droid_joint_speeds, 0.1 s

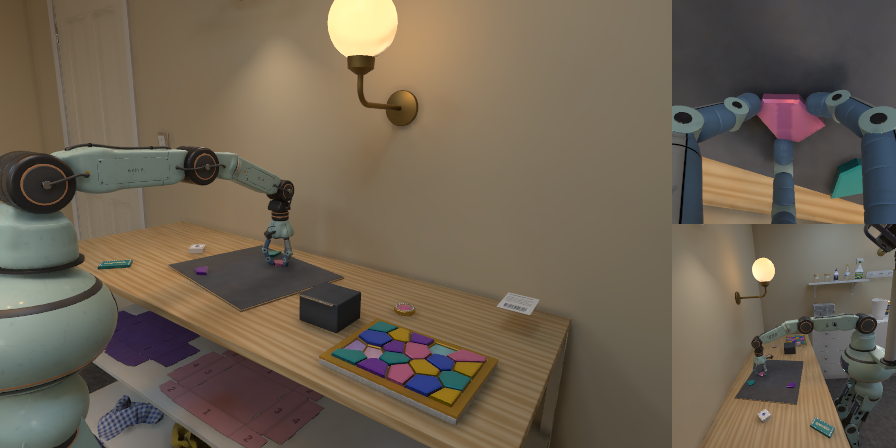R joints 0 79 31 0 66 -76, 703 -5 24, 0 0 -100, 24 97 0, 41, tips 0 -29 146, 25 14 146, -24 13 147. Torso joints 321. Base. Camera -329 -978 493, 79 57 -23, 59 -81 2

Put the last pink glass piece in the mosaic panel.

[0.00, -0.02, 0.02, 0.00, 0.00, 0.00, 0.82, 0.000, 0.000, 0.000, 0.000, 0.000, 0.000, 0.000, 0.000, 0.000, 0.000, 0.000, 0.000, 0.00]
